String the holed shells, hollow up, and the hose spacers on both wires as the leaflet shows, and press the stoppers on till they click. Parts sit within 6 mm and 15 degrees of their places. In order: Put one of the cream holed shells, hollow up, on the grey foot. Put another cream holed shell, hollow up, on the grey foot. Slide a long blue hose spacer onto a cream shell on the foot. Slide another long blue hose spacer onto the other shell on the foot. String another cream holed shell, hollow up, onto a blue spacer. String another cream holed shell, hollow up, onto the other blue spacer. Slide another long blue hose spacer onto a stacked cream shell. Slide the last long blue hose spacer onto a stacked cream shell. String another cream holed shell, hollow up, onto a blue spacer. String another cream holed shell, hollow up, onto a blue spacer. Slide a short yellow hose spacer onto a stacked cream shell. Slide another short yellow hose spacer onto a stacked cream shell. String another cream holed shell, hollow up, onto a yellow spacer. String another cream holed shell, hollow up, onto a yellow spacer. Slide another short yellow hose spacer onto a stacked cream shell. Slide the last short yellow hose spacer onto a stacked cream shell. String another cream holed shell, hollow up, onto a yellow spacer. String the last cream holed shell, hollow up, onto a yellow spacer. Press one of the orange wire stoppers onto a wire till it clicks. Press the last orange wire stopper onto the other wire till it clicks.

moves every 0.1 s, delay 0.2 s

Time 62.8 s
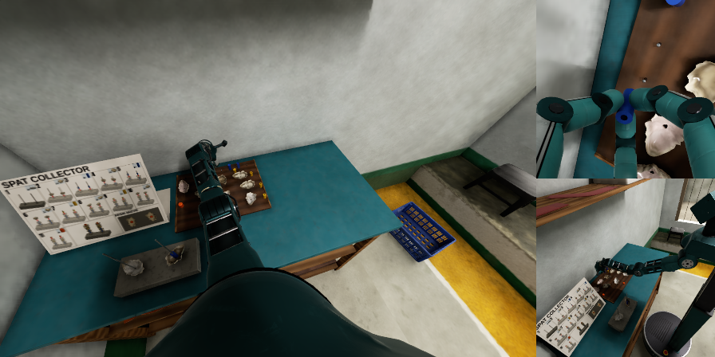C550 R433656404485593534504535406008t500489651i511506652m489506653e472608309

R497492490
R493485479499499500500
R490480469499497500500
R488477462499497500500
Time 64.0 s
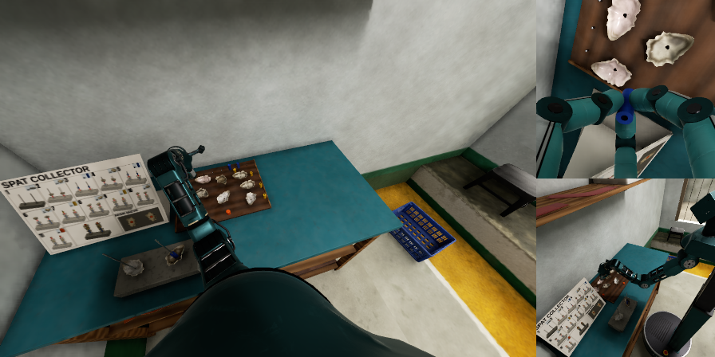C550 R421634365480593530515533407007t500489651i511506651m489506652e468625291

R485482453498493500500i482491489
R485483453499493500500t500513493i482491489
R484483453499493499500i482491489
R484483452498492499500i482491489
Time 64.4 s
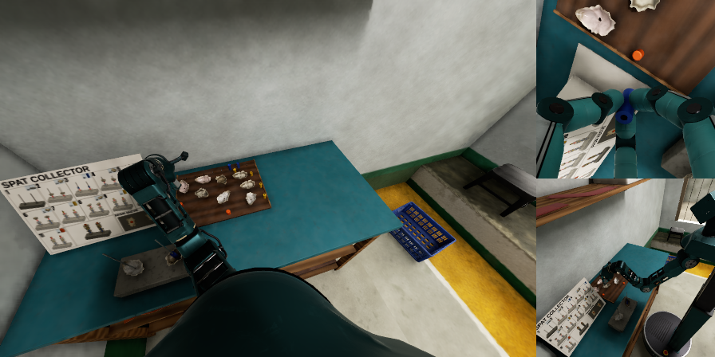C550 R414626345477594526524532408007t500489652i511506651m489506652e463627284

R484484452498492500500i482491489
R484485452498492500500i482491489
R484486452498491499500i482492489
R484487452499490499500i482492489
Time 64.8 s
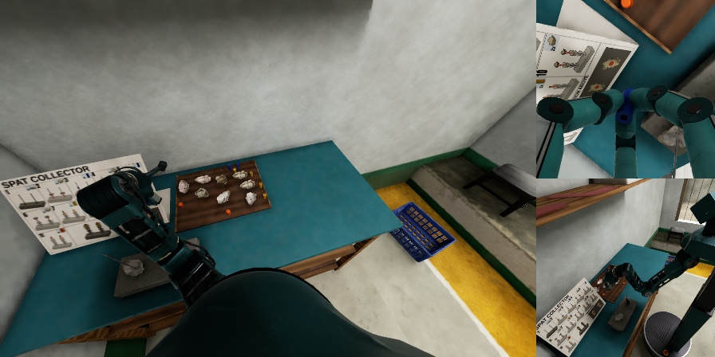C550 R408619324475594523534530411007t500489652i511506651m489506652e457627277

R485490453499491499500i482492489
R485491454498491499500i482492489
R486493459498491500500i482492489
R488495465499492500500i482492489
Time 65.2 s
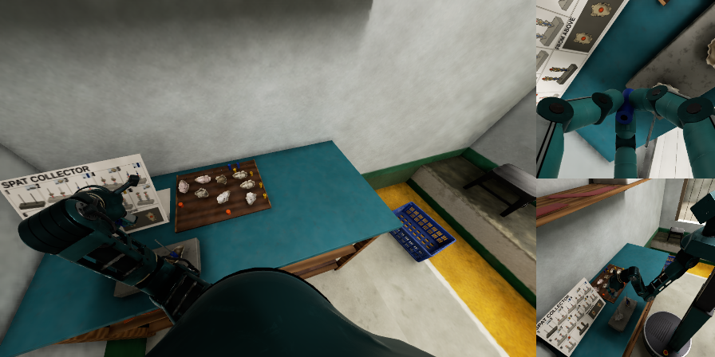C550 R401614303473595518546529416007t500489652i511506651m489506652e450625268

R491498471499494500500i482492489
R493499477499495500500i482492489m521488485
R496499487i482492489
Rt499513493i481492489
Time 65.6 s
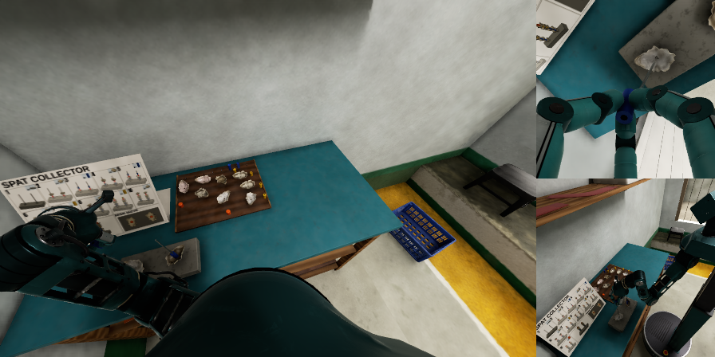C550 R397612289472595514555528421007t500489652i511506651m489506652e446624261

Ri481492489
Ri482493489
Ri482493489
Ri482493489
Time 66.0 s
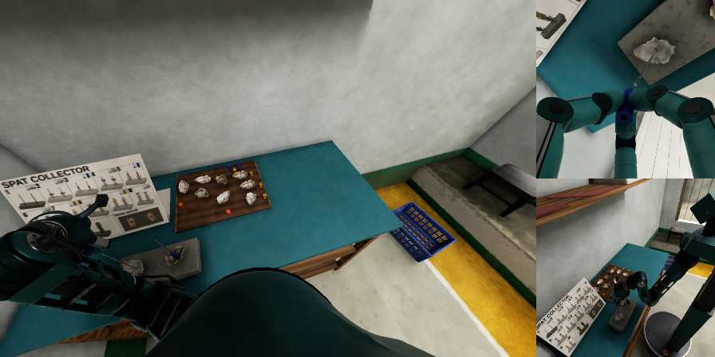C550 R396612286472595513556527422007t500489652i511506651m489506652e445624259

R501504500i482493489
R501511501i482493489
R501513501i482493489
R501510500i482493489
R501508500t499513492i482493489
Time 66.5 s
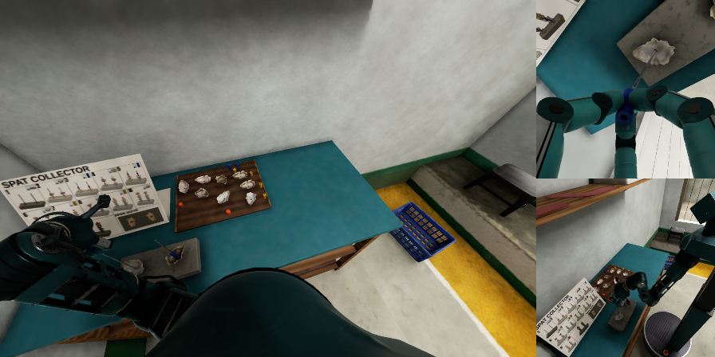C550 R396614287472595513556527422007t500489652i511506651m489506652e447625259

R500506500t499513492i482493489
R500504500t499513493i482493490
Rt499513493i482494489
Rt499513493i482494489
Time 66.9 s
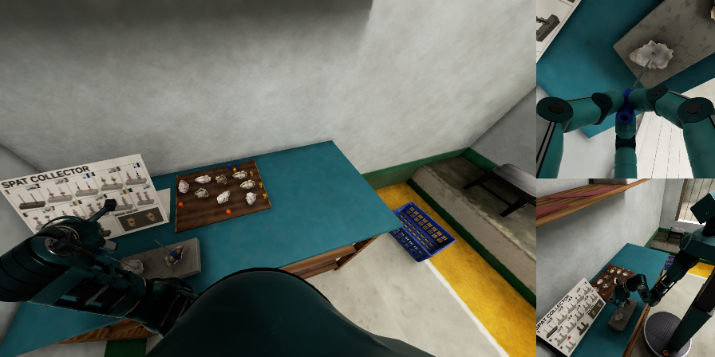C550 R396618287472595513556527422007t500489651i511506651m489506652e449628258

Rt499513493i482494489
Rt499513493i482494490
R500509500t499513493i482494490
R500525500t499513493i482494490m522487485
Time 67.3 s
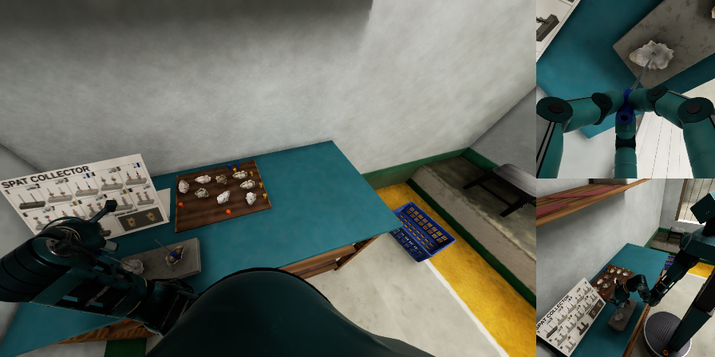C550 R396619287472595513556527422007t500489651i511506651m489506652e450628258

R501537500t499513493i482494490
R502541500t499514492i483495490
R503541499t499514492i483495491
R503540499t499514492i483495491
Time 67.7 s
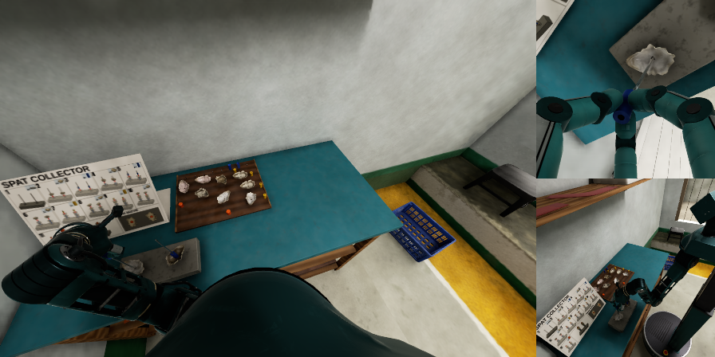C550 R396628287472595513556527422008t500488652i510506651m489506652e456633256

R502533499t499507496i491497496m512493493
R502519499t500501500i500500501m501500500
R502507499t500499500i501500500m499500500
R502502499t500499500i501501500m499501500
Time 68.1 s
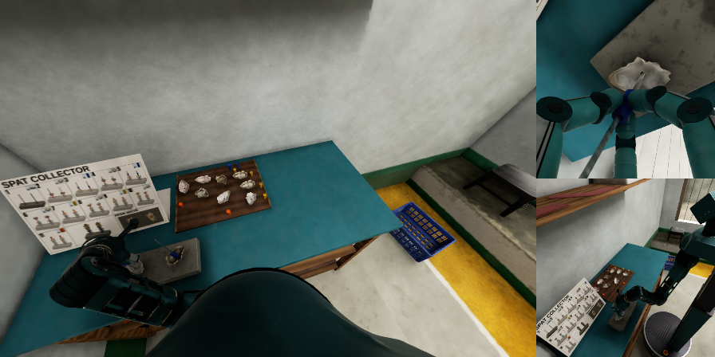C550 R396644287472595513556527422008t500488652i510506651m489507652e467640253

Rt500499499i502501499m499501499
Rt500498499i503502500m498501499
Rt500497499m497502499
Rm498501500
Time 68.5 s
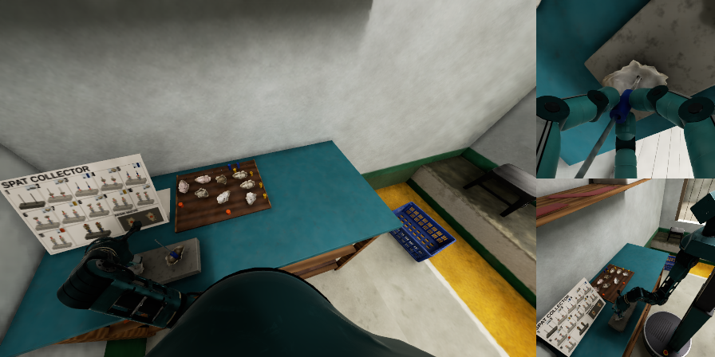C550 R396646287472595513556527422012t500485653i511506651m487508653e468641253

Ri501501500m498501500
Ri502501501
Rt500499501i502501501
R500499500i502501501
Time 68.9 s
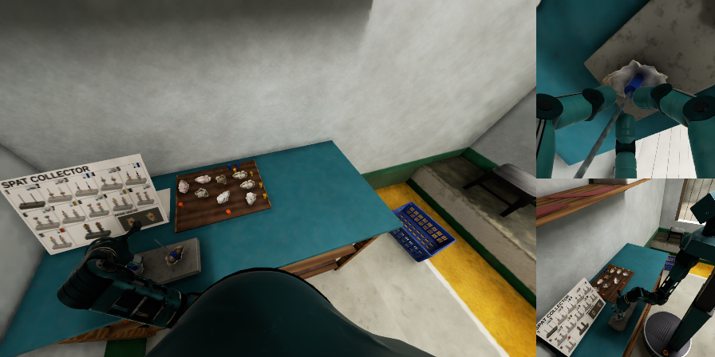C550 R396645287472595513556527422019t500482652i514508651m484509652e468641253

R500495500e500495500
R500488500e500488500
R500481500e499481500
R500476500e498478501
R500474500e497477501
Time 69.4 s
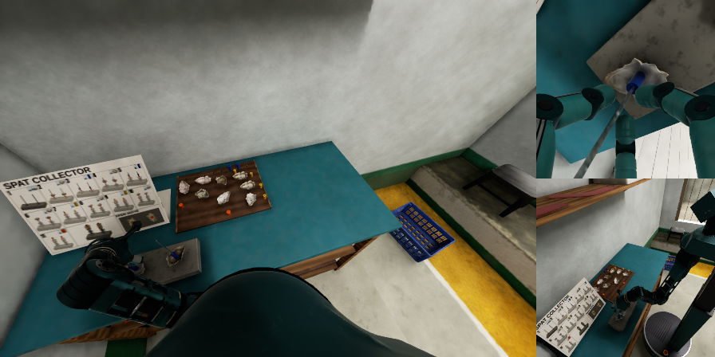C550 R396645287472595513556527422021t500481653i516509652m483510652e468641253

R500476500e498478501
R500479500e499479500
R500480500e500480500
R500481500e500480500
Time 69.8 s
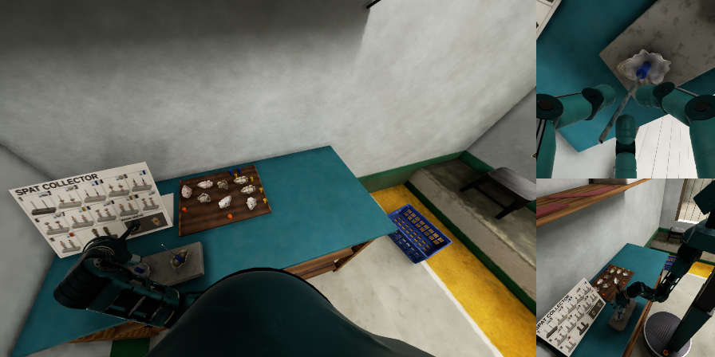C550 R396644287472595513556527422021t500481653i516509652m483510652e467640253

R500480500e500480500
R500480500e500480500
R500481500e500480500
R500482500e501481500
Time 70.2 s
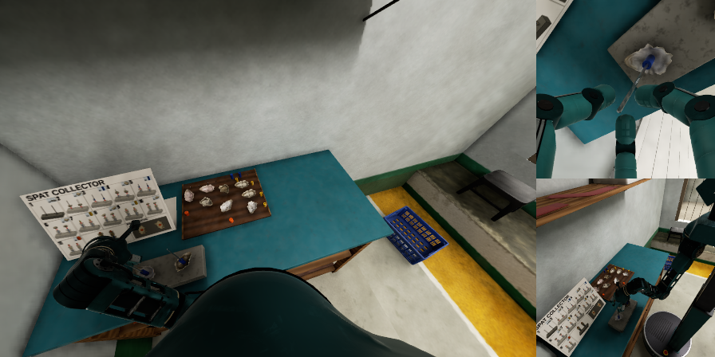C550 R396644287472595513556527422021t500481653i516509652m483510652e467641253

R500485500e503482499
R500491500e504487499
hold
hold
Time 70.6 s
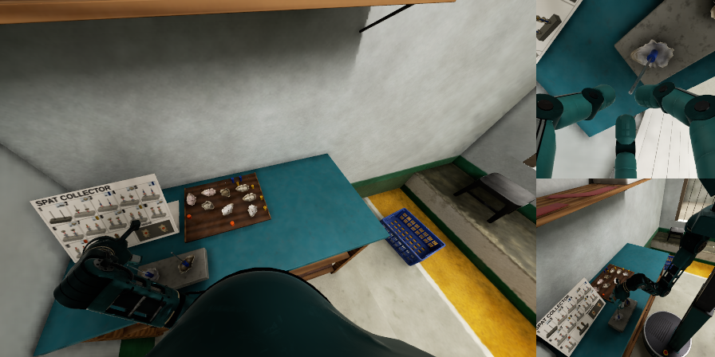C550 R396644287472595513556527422021t500481653i516509652m483510652e468641253

hold
hold
R501499502500501500500i501501500
R507494508499506499500t500499500
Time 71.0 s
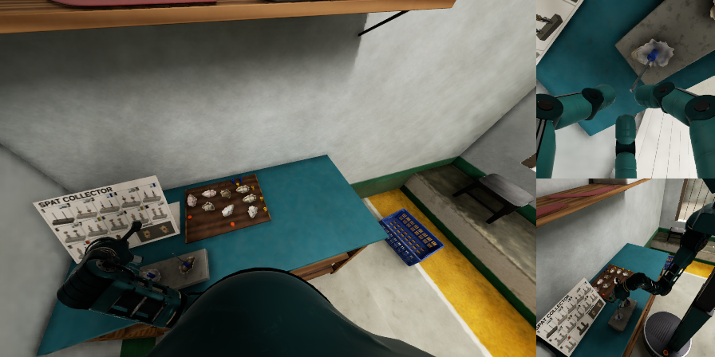C550 R396646287472595513556527422021t500481653i516509652m483510652e468641253

R512490515497511499500t500498500i503501500m498501500
R516496521496515499500t500498500
R519506525496517499500t500498500i502501500m498501500
R521512527497518499500t500496500i503502500m497502500
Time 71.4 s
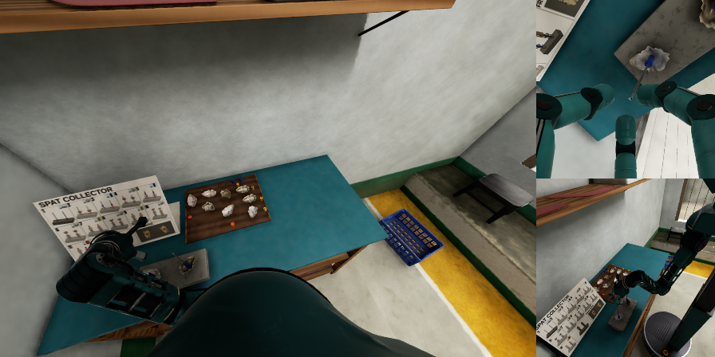C550 R400643291474596513547525415024t500479653i518510652m482510652e467640254

R521514526497519499500t500497500i502501500
R520515525496519499500t500495500i505503500m495503500
R520516525496518499500t500498500i502501500m497501500
R520517526497518499500t500494500i506503500m494503500
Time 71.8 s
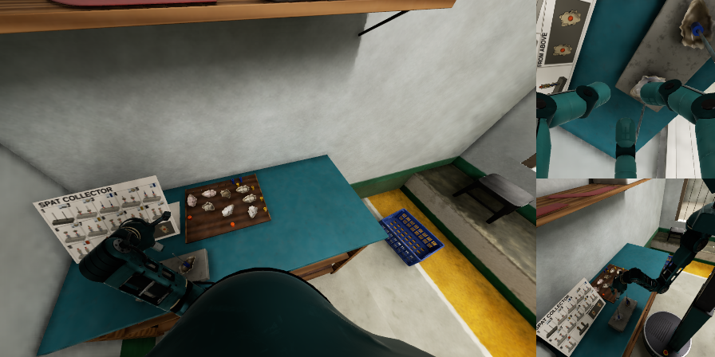C550 R408648301478597514526520405030t500476653i520512652m480512652e469641257

R519517526497518499500t500498500i502501500m498501500
R519517525497518499500t500493500i506504500m494503500
R519517525497518499500t500498500i502501500m498501500
R519517524497518499500t500494500i506503500m494503500
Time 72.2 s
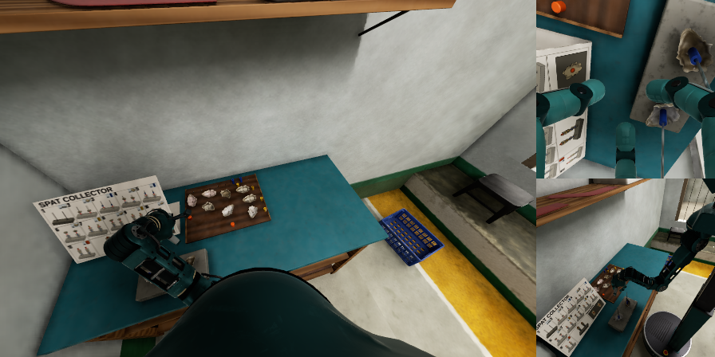C550 R416655312483598514499514401041t500471653i525514652m475514652e472641261

R519518525497519499500t500498500i502501500m498501500
R520518525497519499500t500495500i505503500m495503500
R520518525497518499500
R520518525498518500500
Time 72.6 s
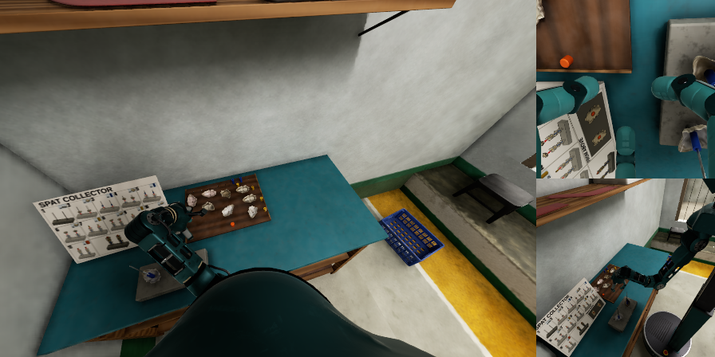C550 R424663323488598513472509404052t500465653i530517652m470517652e473640265

R519518525498518500500
R520517526497518499500
R520518526497518499500
R520518526497519499500
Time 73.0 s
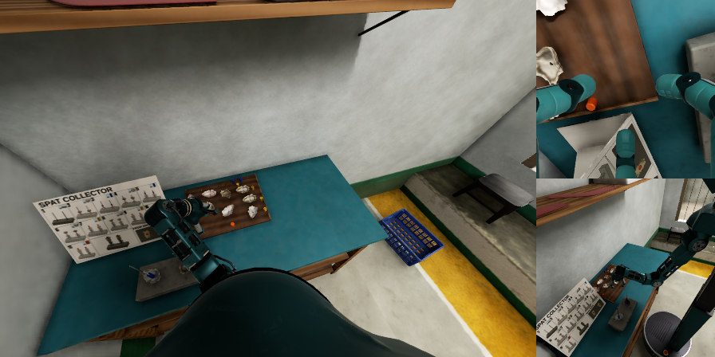C550 R434672335492599511445505417059t500462653i533519652m467519652e474639271

R520518526497519499500
R521517527498518500500
R521517527498518500500
R521515527498518499500
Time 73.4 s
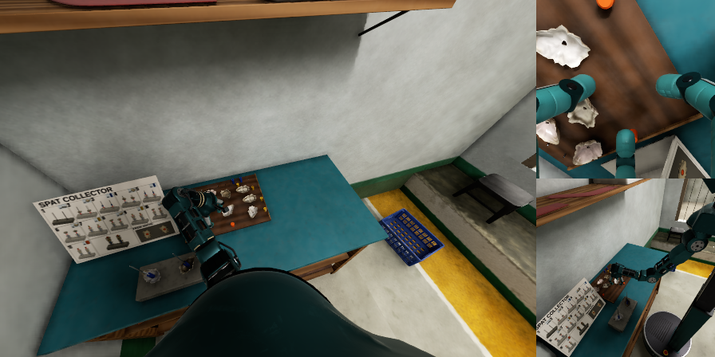C550 R443680347496600507424502435059t500462653i533519652m467519652e473635280

R520514526498517499500
R517512523498514499500
R513509518498511500500
R508504509499507500500
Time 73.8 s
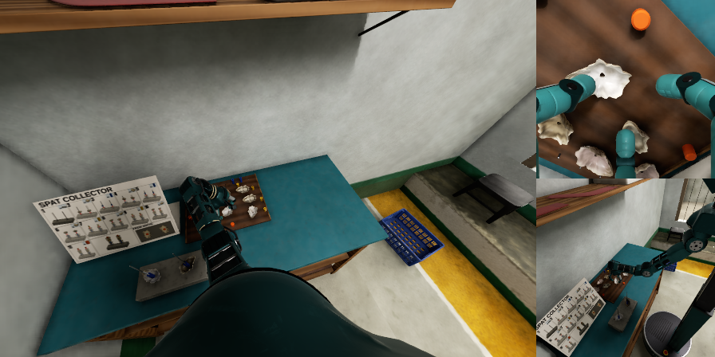C550 R452687358498600504410500457059t500462653i533519652m467519652e473627291

R503501503
hold
hold
hold
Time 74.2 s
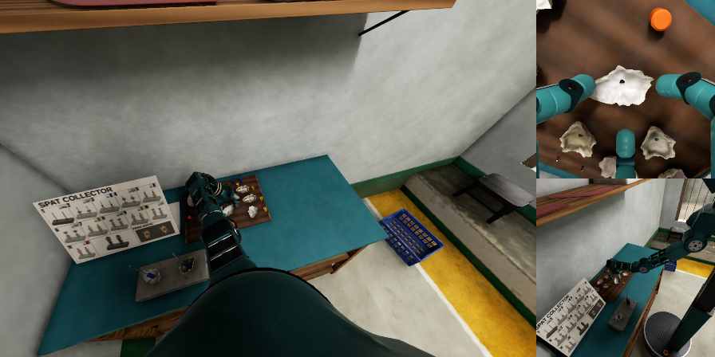C550 R454688362499600503406500465059t500462653i533519652m467519652e472622297

hold
R500509500500499500500
R500518499t500501500i499499500m501499500
R499521500t500504499i496497499m504498499
R499518500t500501500i499499500m501499500
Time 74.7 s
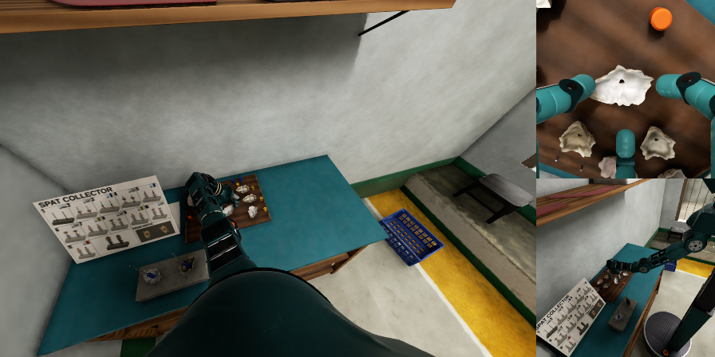C550 R454689362499600503406500465059t500462653i533519652m467519652e472621297

R500513500
R500508500t500499500
R500504500
hold
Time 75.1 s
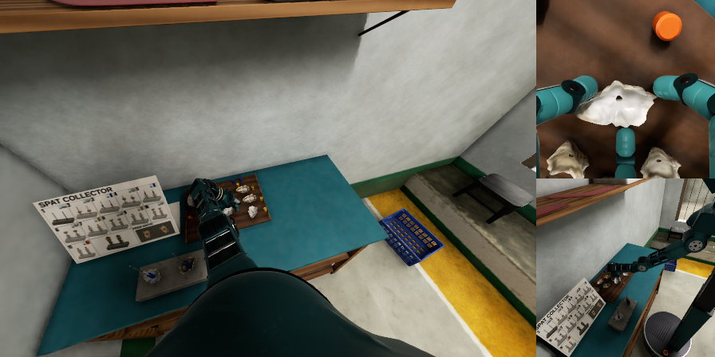C550 R454697361499600503407500464055t500464652i531518652m469518652e470618300

hold
Rt500503500i498499500m502499500
Rt500505500i496498500m504498500
hold
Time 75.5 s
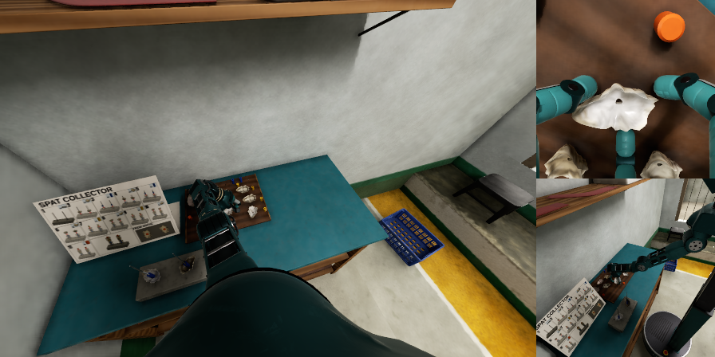C550 R454698361499600503407500464056t500464652i531518652m469518652e470617300

Rt500505500i496498500m504498500
Rt500505500i496498500m504498500
Rt500499500i496498500m499500500
Rt500501500i499500500m501500500
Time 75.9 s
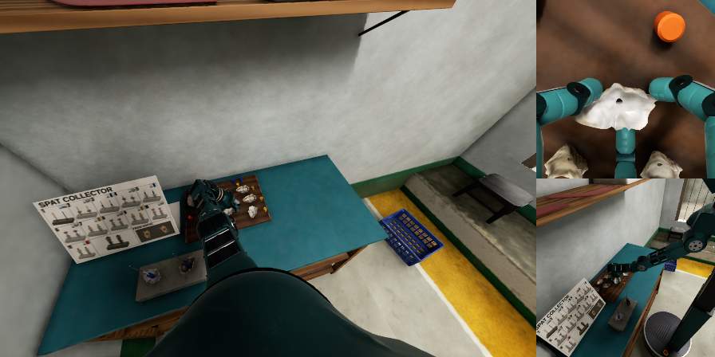C550 R454699361499600503407500464046t500470652i527516652m472516652e470618300

R500497500t500505498i496498498m505497498
R500493500t500508498i492495497m510494497
R500487500m509495497
R500481500
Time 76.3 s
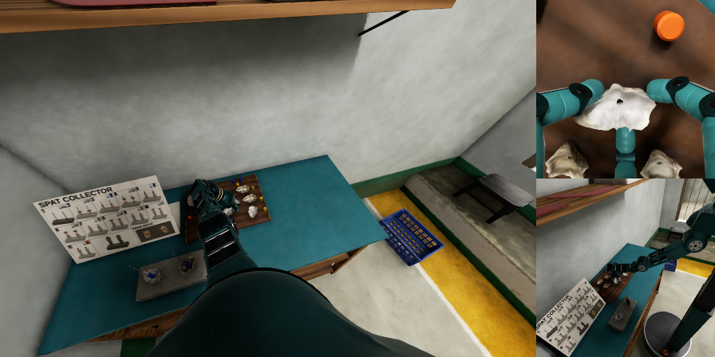C550 R454698361499600503407500464043t500471652i525514652m473516652e470618300

R500477500
R501477500
R501485500t500506498
hold
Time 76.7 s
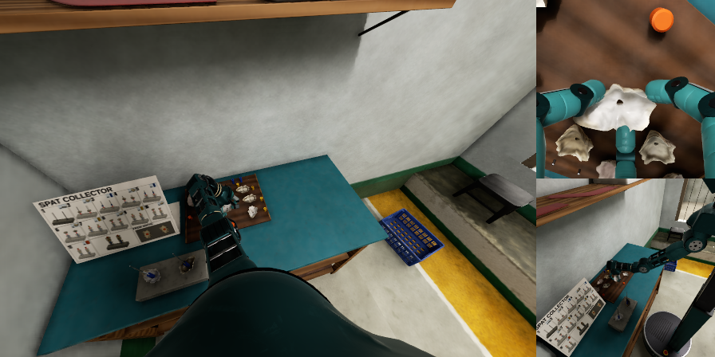C550 R454689362499600503407500464042t500472652i524514652m473515652e472621297

hold
hold
R496490493500493500500
R493480484501485500500
R492476478501482499500
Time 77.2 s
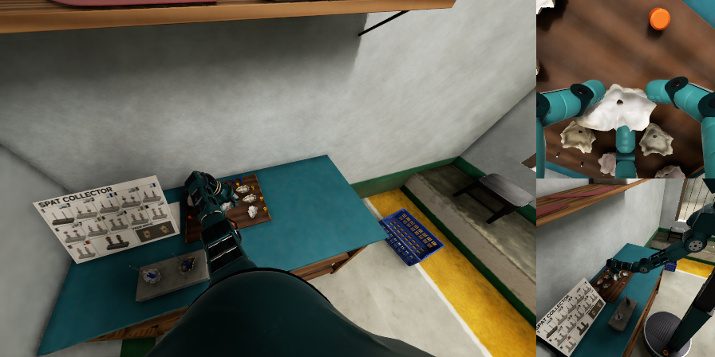C550 R454687361499600503407500464042t500472652i524514652m473515652e472622297

R492476476501482499500
R490478476500481500500
R490480477500481500500
R490481477501481499500
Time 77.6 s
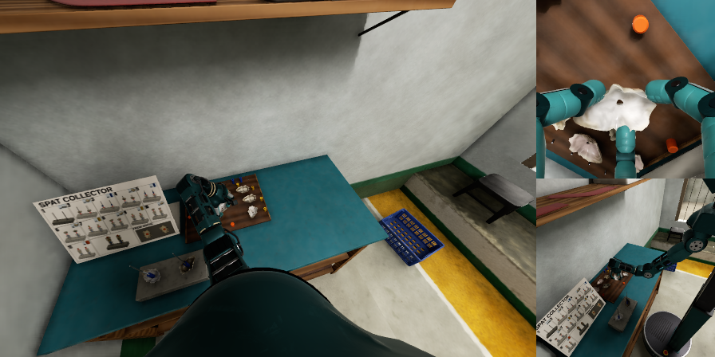C550 R452679355499600504416501446042t500472652i524514652m473515652e474631287

R491481476501481499500
R491482476500482499500
R490482476500482500500
R490483476500481500500
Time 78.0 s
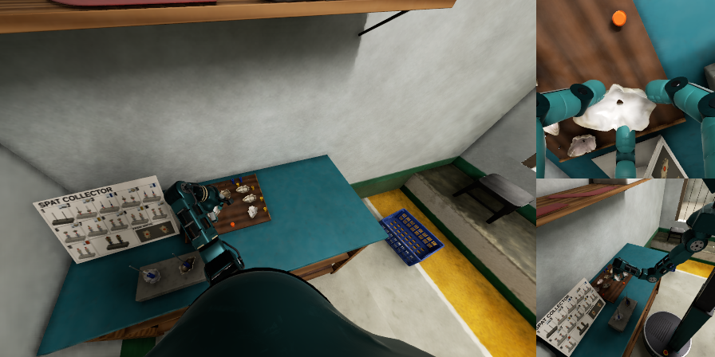C550 R447669343498600505438503422042t500472652i524514652m473515652e475636279

R491484477500481499500
R490484477501481499500
R490485476501482500500
R490486476500482500500
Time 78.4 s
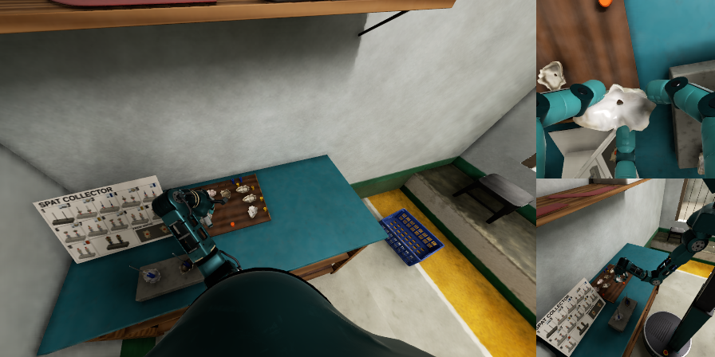C550 R443661333498600505462504408041t500472652i524514652m473515652e476639273

R491487476500481499500
R491487477500481500500
R490488477500482500500
R490489477501482500500
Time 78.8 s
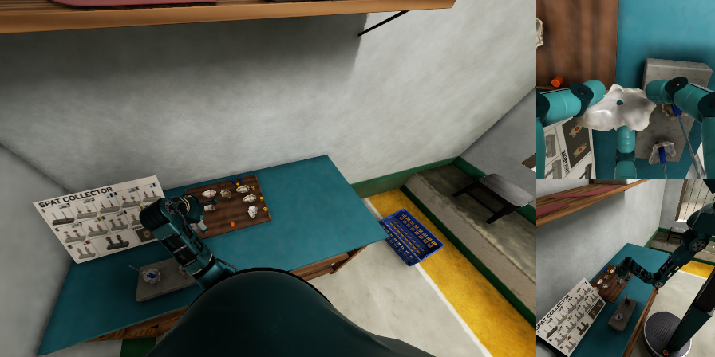C550 R439655323497600506489506401041t500472652i524514652m473515652e476641268

R491489477501481500500
R491490476500481499500
R490491476500482499500
R490493477501482500500
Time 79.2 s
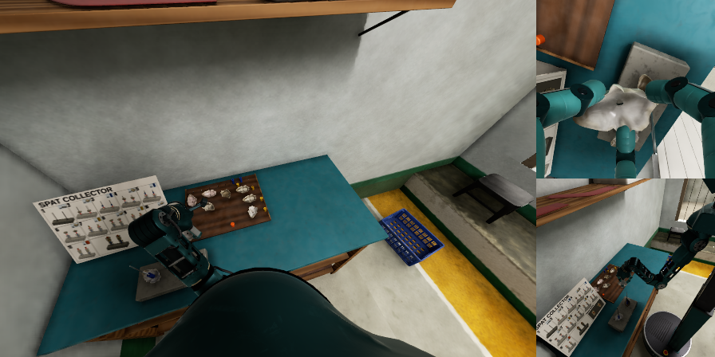C550 R435650312495600507517507402041t500472652i524514652m473515652e476642264

R491494477501481500500
R491496478500482500500
R492497480500484500500
R495499488500491500500
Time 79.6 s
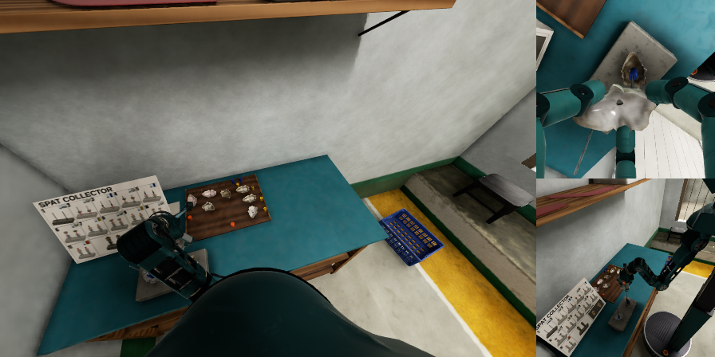C550 R430647302495600507544509410041t500472652i524514652m473515652e476643261

R498499496500497500500
R500500500
hold
Ri494497498m509496497
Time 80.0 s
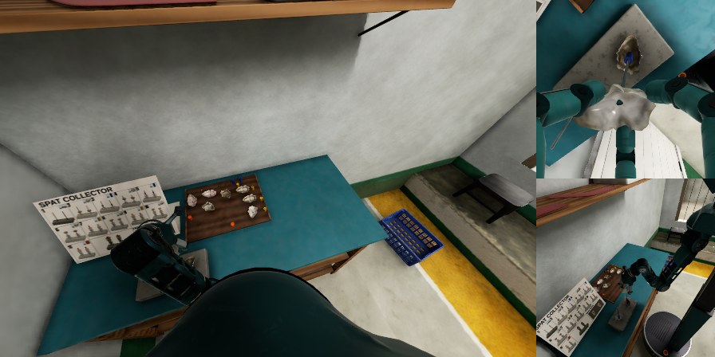C550 R428646297494600506557509418041t500472652i524514652m473515652e476643259

R500503500
R501506500
R501508500
R500507500
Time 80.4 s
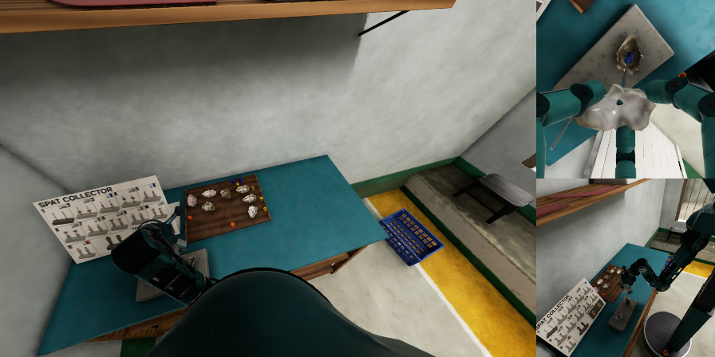C550 R428646297494600506557509418041t500472652i524514652m473515652e476643259

R500506500
R500504500
R500502500
R500501500
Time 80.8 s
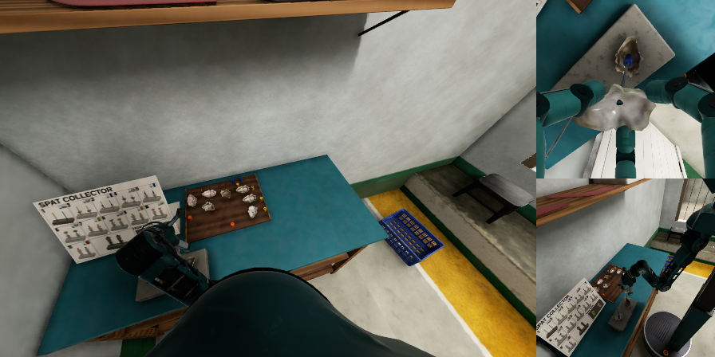C550 R428650297494600506556509418041t500472652i524514652m473515652e478644258

hold
hold
R500515500
R500530500
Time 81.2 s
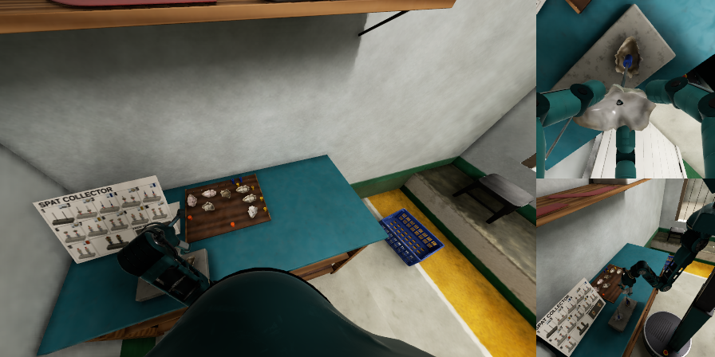C550 R428650297494600506556509418041t500472652i524514652m473515652e479645257

R501536500
R501535500i494498498m509496497
R500535500i494498498m509496497
R500533500t500505498i495498498m507497498
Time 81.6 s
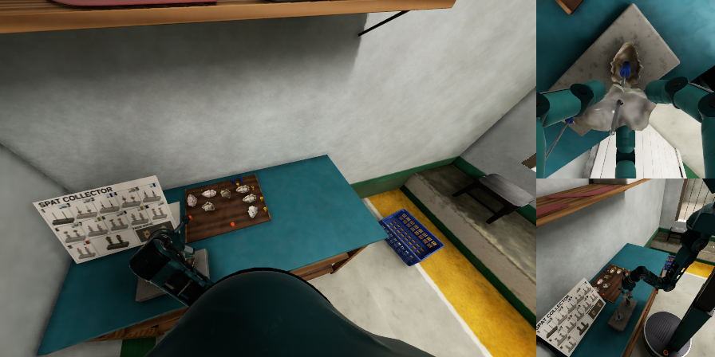C550 R428662297494600506557508418041t500472652i524514652m473515652e485647254

R500522500t500502500i498499500m502499500
R500510500t500499500i501500500m499500500
R500503500t500499500i501501500m499501500
Rt500498500i502501500m499501500
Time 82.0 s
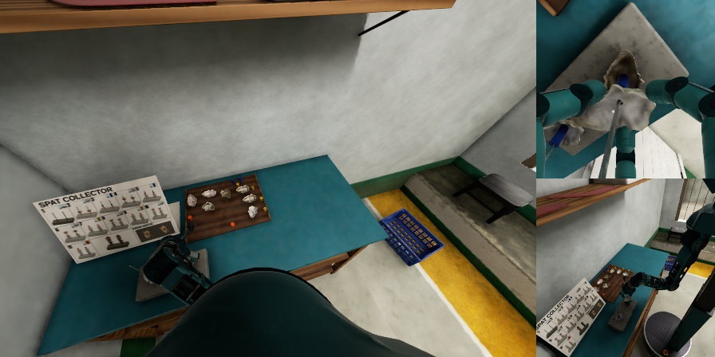C550 R428674297494600506557508418042t500471652i525514652m473516652e492649250

Rt500498500i502501500m498501500
Rt500494500i505503500m496503500
Rt500492500i507504500m494503500
Rm496502500
